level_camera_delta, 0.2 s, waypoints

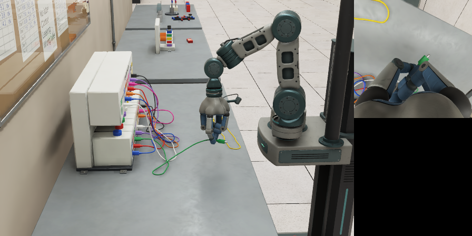R 135 701 1563, 3 99 -16, -43 -13 -90, 0, tips 0 5 148, -23 0 93, 0 20 156, 16 0 122. Base. Camera 789, 0 37 93, 100 1 0

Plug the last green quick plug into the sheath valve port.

R477425489504572497500t500501500i499500505m500486493r508500484 B500500500
